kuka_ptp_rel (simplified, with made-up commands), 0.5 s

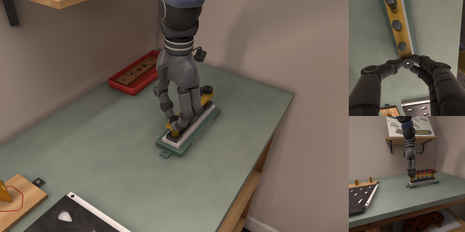R joints 135 31 -126 108 -70 33 -22, 726 -183 956, 0 0 -100, -100 -5 0, 16, tips 0 -21 176, 15 18 177, -15 19 177. Torso joints 464. Base. Camera 297 172 1403, 60 -50 -62, -61 -79 4

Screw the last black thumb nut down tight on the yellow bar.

PTP_REL {A1 -1.91, A2 0.95, A3 3.07, A4 -0.13, A5 -2.92, A6 -1.41, A7 30.67}
GRIP(0.0)
SET_thumb({thumb_x 0.0, thumb_y 4.5, thumb_z -2.5})
SET_index({index_x 0.0, index_y -1.1, index_z -0.3})
SET_middle({middle_x 0.0, middle_y -5.9, middle_z -3.7})
